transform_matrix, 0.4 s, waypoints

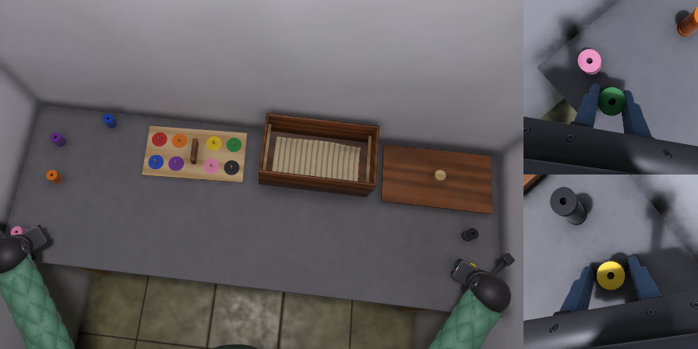R 485 -674 21, 35 -22 -91, -53 -85 0, 48. L 585 505 54, 36 21 -91, 50 -86 0, 30. Camera 363 -103 1288, 30 -1 -95, -2 -100 1
right matrix: 0.770 -0.530 0.355 0.485 -0.481 -0.848 -0.222 -0.674 0.419 0.000 -0.908 0.021; gripper: 0.048
left matrix: 0.784 0.502 0.364 0.585 0.454 -0.865 0.215 0.505 0.423 -0.003 -0.906 0.054; gripper: 0.030

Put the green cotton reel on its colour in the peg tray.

right matrix: 0.770 -0.530 0.355 0.485 -0.481 -0.848 -0.222 -0.675 0.418 0.000 -0.908 0.021
left matrix: 0.811 0.448 0.376 0.608 0.408 -0.894 0.186 0.462 0.419 0.003 -0.908 0.097; gripper: 0.027
